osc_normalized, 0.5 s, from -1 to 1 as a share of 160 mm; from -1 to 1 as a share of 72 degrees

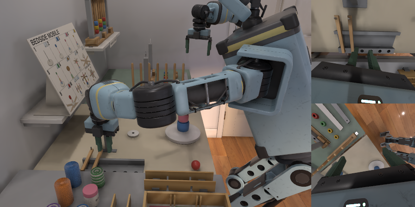R 404 -298 323, 1 0 -100, -100 3 -1, 110. L 519 413 107, -1 0 -100, -98 -21 1, 28. Base. Camera 6 1000 653, 41 -80 -43, -89 -45 -1

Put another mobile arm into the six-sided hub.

[0.000, 0.000, 0.000, 0.000, 0.000, 0.000, -1.00, 0.137, 0.234, -0.256, -0.002, 0.000, 0.150, 0.49, 0.000, 0.000, 0.000]
